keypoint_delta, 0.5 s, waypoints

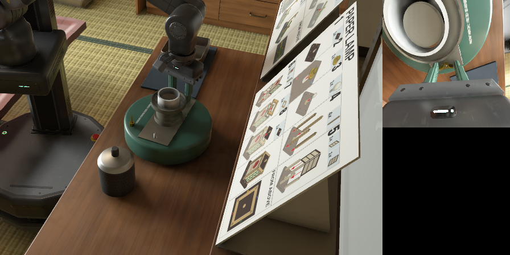R 8 768 967, 0 100 0, -83 0 56, 39. Camera 849, 3 68 74, 100 -5 0

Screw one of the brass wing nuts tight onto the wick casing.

R499500500489501508515501493
